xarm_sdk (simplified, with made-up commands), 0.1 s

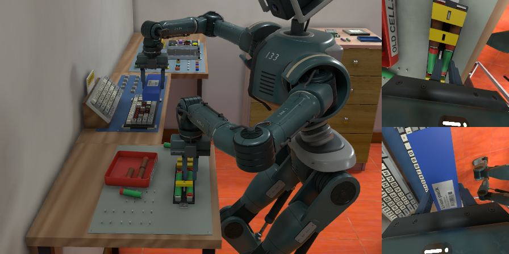R 427 -352 131, 0 0 -100, -98 18 1, 58. L 372 149 26, 1 3 -100, -98 18 -1, 16. Base. Camera 581 1320 711, -16 -90 -41, -99 17 1
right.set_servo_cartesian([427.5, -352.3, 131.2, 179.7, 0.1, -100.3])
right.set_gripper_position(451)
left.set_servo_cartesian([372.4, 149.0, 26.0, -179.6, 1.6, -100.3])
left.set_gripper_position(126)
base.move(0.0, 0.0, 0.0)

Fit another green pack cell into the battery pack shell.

right.set_servo_cartesian([427.5, -352.2, 131.2, 179.7, 0.1, -100.3])
right.set_gripper_position(377)
left.set_gripper_position(203)
base.move(-0.2, 0.0, 0.0)
